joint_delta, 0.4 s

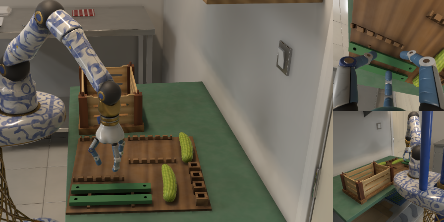R joints 49 39 1 94 -1 47 -36, 391 -372 102, -1 1 -100, 98 -20 -1, 59, tips 0 -38 146, 33 19 146, -32 19 146. Torso joints 572. Base. Camera 345 -1760 956, 15 89 -43, 99 -15 2

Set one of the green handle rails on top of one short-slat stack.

R526605452341544552607499t500500499i499500500m500500500 B500500500
